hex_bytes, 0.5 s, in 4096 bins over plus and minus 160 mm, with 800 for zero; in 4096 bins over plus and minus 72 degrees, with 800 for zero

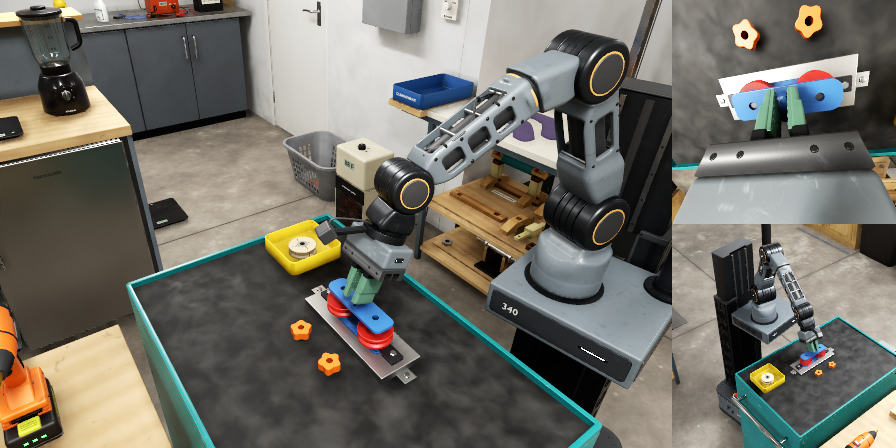R 39 513 602, -33 92 -22, -57 -1 82, 12. Base. Camera 598, 0 54 84, 100 0 0

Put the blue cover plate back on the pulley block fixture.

7CB7FD870800800800FFF800800800
